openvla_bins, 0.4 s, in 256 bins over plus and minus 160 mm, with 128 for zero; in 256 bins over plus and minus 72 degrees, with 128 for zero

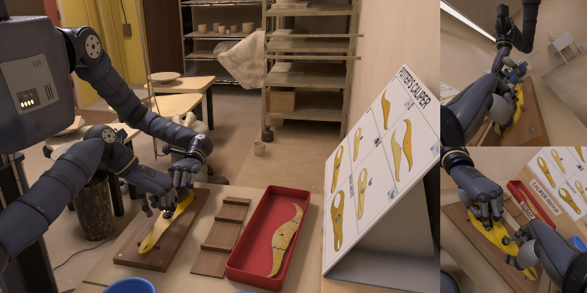R -144 156 880, 4 91 40, 100 -5 2, 20, tips 15 22 124, 16 72 125, 6 43 72, -10 41 65, -22 40 58. L -125 143 960, -16 93 -32, 22 35 91, 0, tips 21 -44 80, 17 -50 125, 6 -43 75, -10 -40 67, -22 -39 60. Camera 1340, -4 -91 -40

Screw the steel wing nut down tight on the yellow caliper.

109 121 141 127 116 122 63 128 128 128 128 127 128 128 128 129 128 127 128 129 127 128 128 128 128 128 128 128 0 128 128 128 128 126 128 128 128 128 128 128 128 128 128 128
